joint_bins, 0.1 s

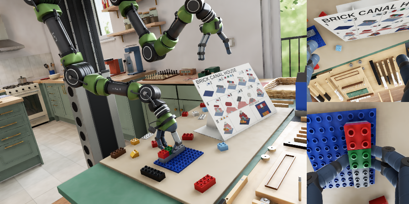R joints -20 9 69 -18 -44 -149, 538 -77 53, -5 1 -100, -100 2 5, 26, tips 0 -19 143, 12 24 146, -12 24 146. L joints -5 23 104 -38 -105 -131, 595 244 377, 0 0 -100, 47 88 0, 123, tips 0 71 146, 12 -69 147, -12 -69 147. Torso joints 813. Base. Camera 1102 -653 467, -70 66 -25, 71 69 -17

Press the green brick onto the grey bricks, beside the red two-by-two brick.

128 128 128 128 128 128 58 128 127 128 128 129 128 128 129 128 134 119 137 131 132 124 211 128 126 128 128 131 128 128 131 128 128 128 128 128
